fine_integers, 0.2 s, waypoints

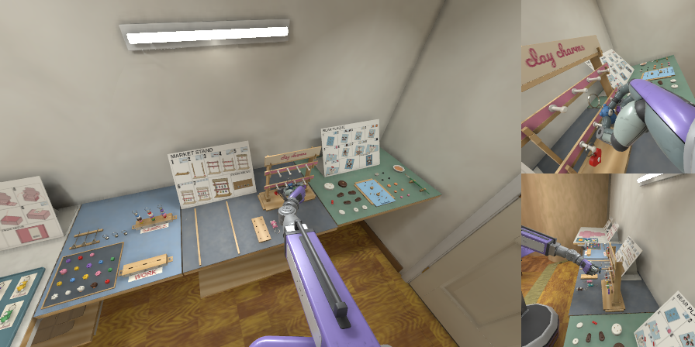R 749 47 171, 85 31 -43, 40 -91 13, 0, tips 18 32 104, 19 62 105, 7 33 71, -8 29 64, -17 31 57. Base. Camera 56 173 877, 74 2 -67, 2 -100 0
74938,4671,17126,-24822,-6277,-16131,17,1782,3216,10417,1875,6197,10469,680,3269,7064,-784,2886,6408,-1731,3076,5689,0,0,0

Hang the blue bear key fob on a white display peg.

75019,8400,18389,-24621,-4581,-16045,31,1671,3719,10113,2015,5535,10119,680,3263,6999,-818,2930,6286,-1658,3087,5727,-1,1,1
